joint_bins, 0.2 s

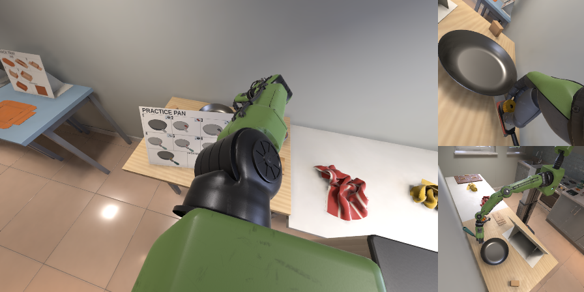R joints -51 73 33 38 84, 130 -786 70, -5 -14 -99, 94 -34 0, 23, tips 15 28 124, 24 67 125, 6 66 125, -10 40 63. Torso joints 816. Base. Head -74 56. Camera 69 -70 699, 15 -54 -83, -96 -27 0

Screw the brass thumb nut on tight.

128 128 128 128 128 22 129 133 125 127 125 128 128 125 127 128 128 127 128 128 128 128 128 128
